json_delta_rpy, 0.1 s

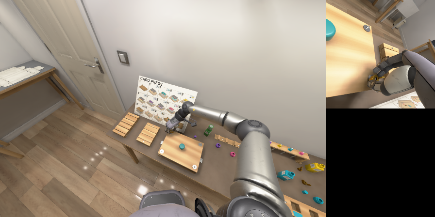R 473 -92 870, 0 -1 -100, -29 96 0, 16, tips 14 26 105, 20 54 106, 6 54 106, -8 34 56. Base. Head -5 49. Camera 128 -9 1492, 66 -6 -75, -9 -100 0

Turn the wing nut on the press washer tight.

{"arm": {"position": {"x": 0.3, "y": 0.2, "z": 0.1}, "rotation": {"roll": 0.1, "pitch": 0.0, "yaw": -0.1}, "grip": 0.17}}
